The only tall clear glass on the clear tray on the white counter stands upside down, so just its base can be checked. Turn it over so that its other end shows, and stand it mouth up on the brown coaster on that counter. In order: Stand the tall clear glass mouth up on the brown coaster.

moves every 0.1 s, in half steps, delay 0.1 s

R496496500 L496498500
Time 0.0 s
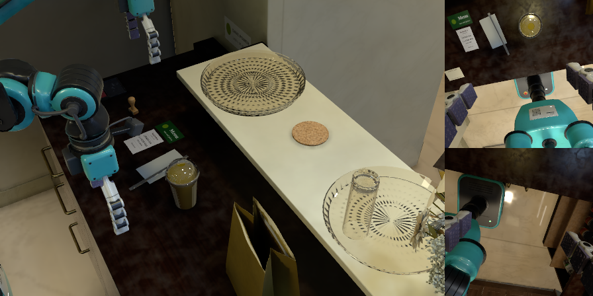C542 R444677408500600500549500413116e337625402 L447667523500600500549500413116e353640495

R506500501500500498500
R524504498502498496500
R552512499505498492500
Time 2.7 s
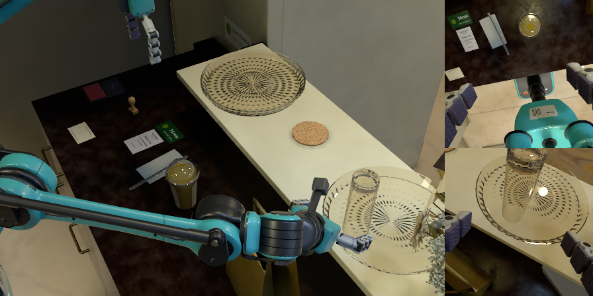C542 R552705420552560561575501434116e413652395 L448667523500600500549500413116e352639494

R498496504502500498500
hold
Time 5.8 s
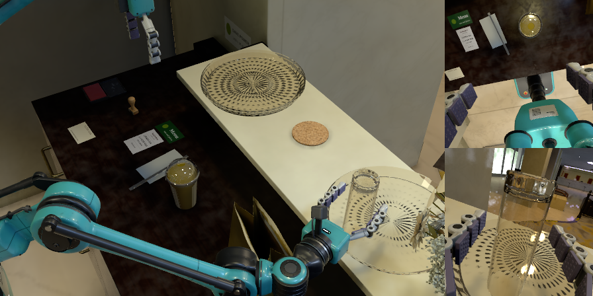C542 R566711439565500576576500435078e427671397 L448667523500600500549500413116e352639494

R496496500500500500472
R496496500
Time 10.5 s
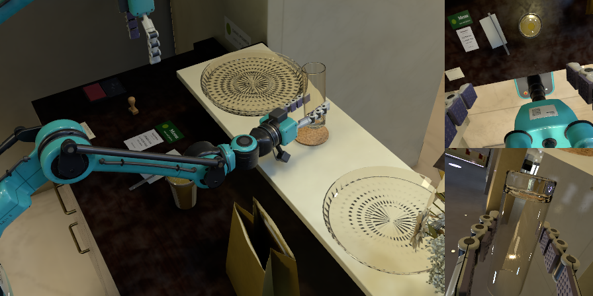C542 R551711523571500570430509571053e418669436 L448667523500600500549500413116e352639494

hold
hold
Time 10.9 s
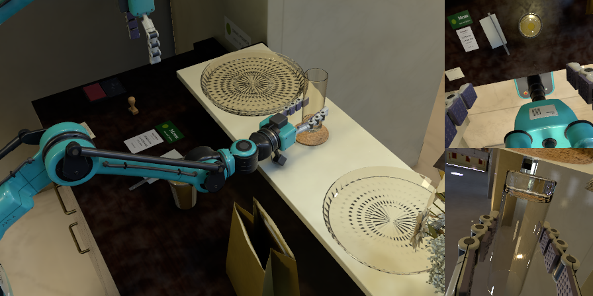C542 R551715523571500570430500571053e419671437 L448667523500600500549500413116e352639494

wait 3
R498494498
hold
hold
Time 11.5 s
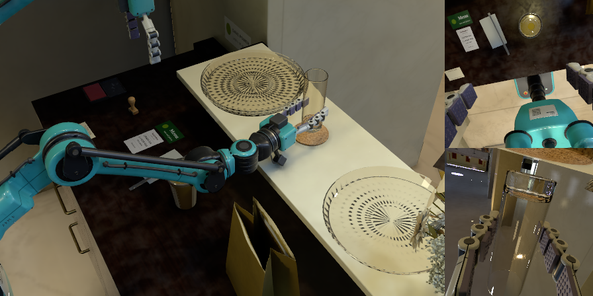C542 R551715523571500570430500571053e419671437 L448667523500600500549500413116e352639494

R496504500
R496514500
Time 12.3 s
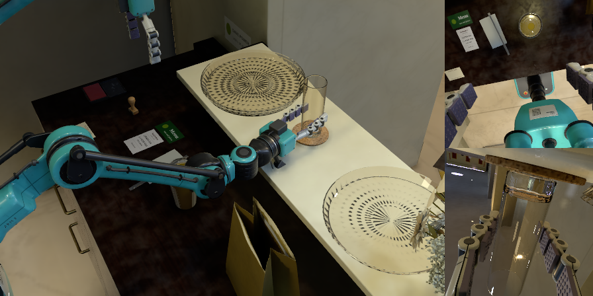C542 R551720523571500570430500571053e420674437 L448667523500600500549500413116e352639494

hold
R498498500500500500539
hold
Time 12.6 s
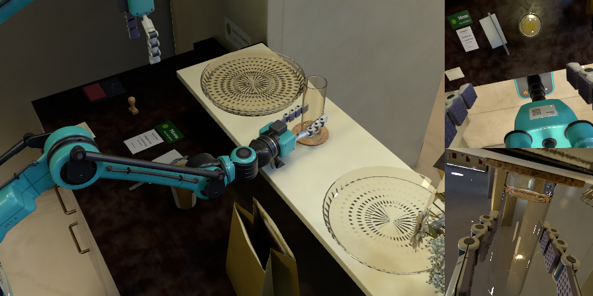C542 R551720523571500570430500571053e420674437 L447667523500600500549500413116e352639494

hold
hold
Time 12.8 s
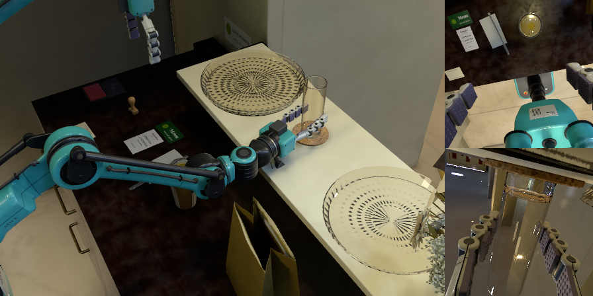C542 R551720523571500570430500571057e420674437 L447667523500600500549500413116e352639494

hold
hold
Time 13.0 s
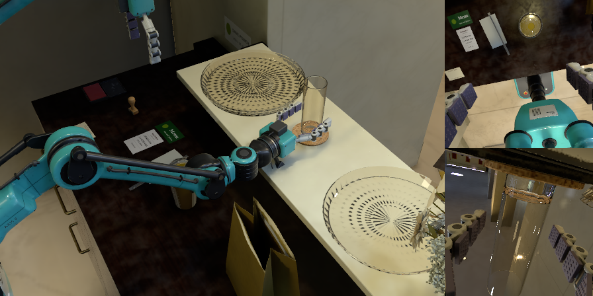C542 R551720523571500570430500571093e420674437 L448667523500600500549500413116e352639494

R494494497500500500524
R487492489
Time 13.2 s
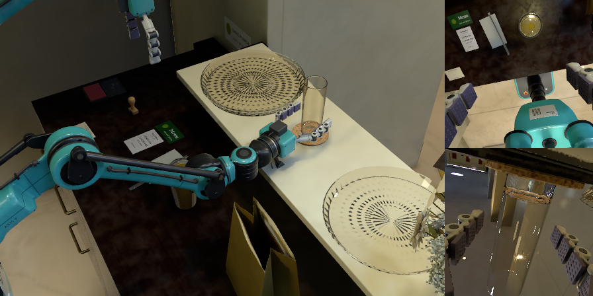C542 R551720523571500570430500571092e420674437 L447667523500600500549500413116e352639494

R474486477
R456474458
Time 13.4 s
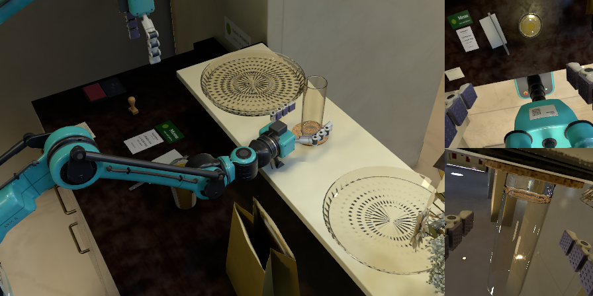C542 R550720523571500570430500571116e420674437 L447667523500600500549500413116e352639494

R437462442
R424448429
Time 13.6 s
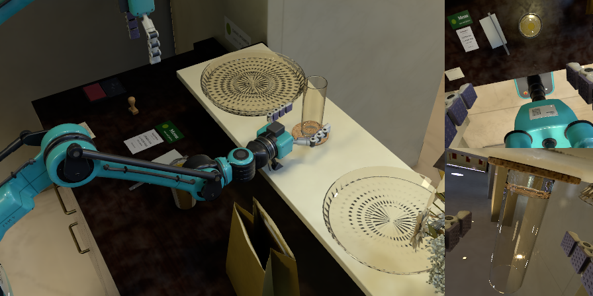C542 R548719521571500570430500571116e419670436 L448667523500600500549500413116e352639494

R419438424
R423432426
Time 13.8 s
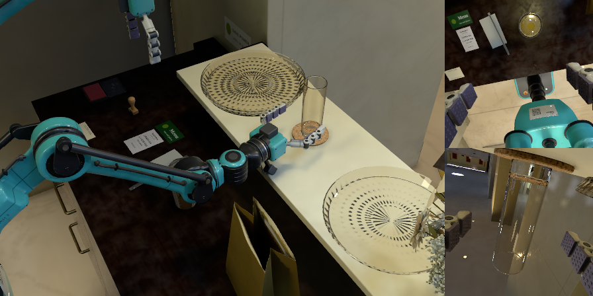C542 R543716516572500570430500572116e416664434 L447667523500600500549500413116e352639494

R428430433
R443438448500500500500
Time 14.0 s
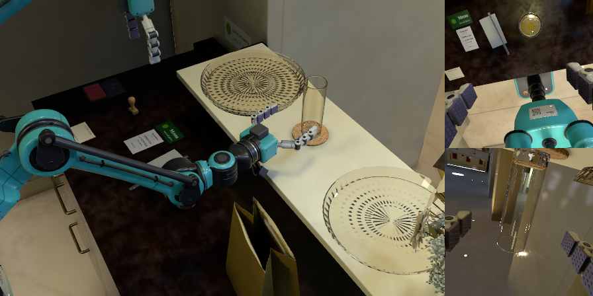C542 R537711510572500570430500572116e411656430 L447667523500600500549500413116e352639494

R457450462
R474468477
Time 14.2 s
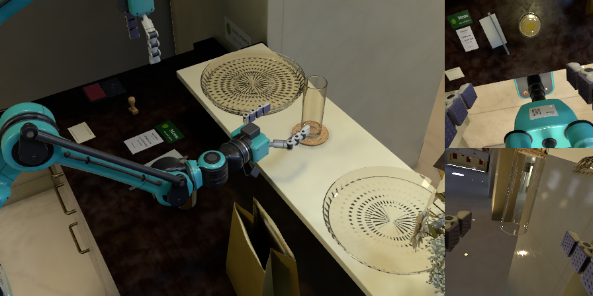C542 R532706505572500570430500572116e407650427 L447667523500600500549500413116e352639494

hold
R494490495
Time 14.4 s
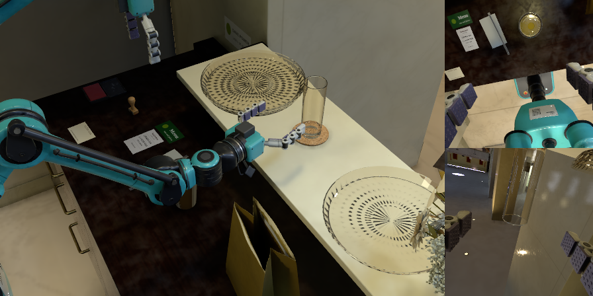C542 R530703503572500570430500572116e404648425 L447667523500600500549500413116e353639494

hold
hold
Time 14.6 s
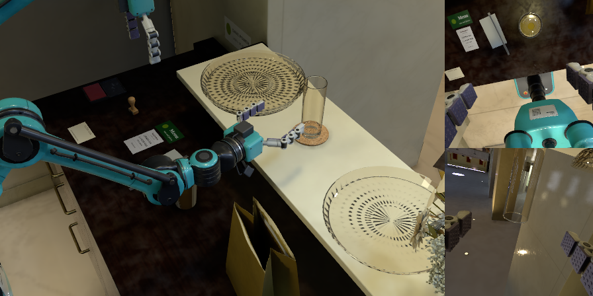C542 R529703502572500570430500572116e404647425 L447667523500600500549500413116e353639494

hold
hold
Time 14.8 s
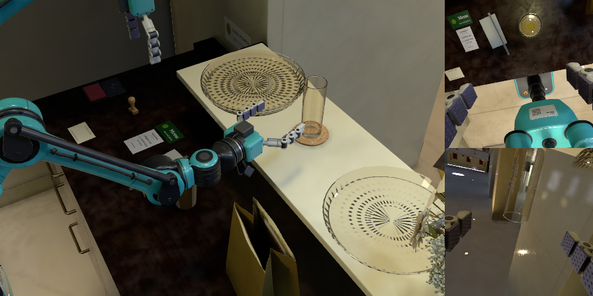C542 R529703502572500570430500572116e404647425 L448667523500600500549500413116e353639494

R496496500
hold
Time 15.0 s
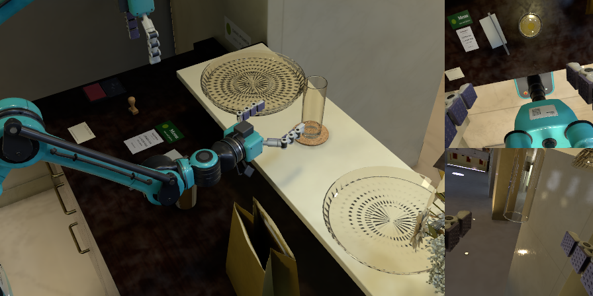C542 R529703502572500570430500572116e404647425 L447667523500600500549500413116e352639494

hold
hold
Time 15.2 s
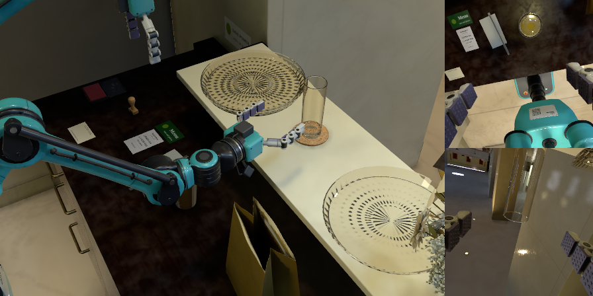C542 R529703502572500570430500572116e404647425 L447667523500600500549500413116e352639494

hold
hold
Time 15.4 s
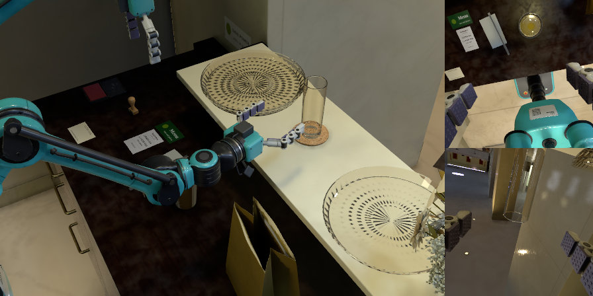C542 R529703502572500570430500572116e404647425 L447667523500600500549500413116e352639494

done
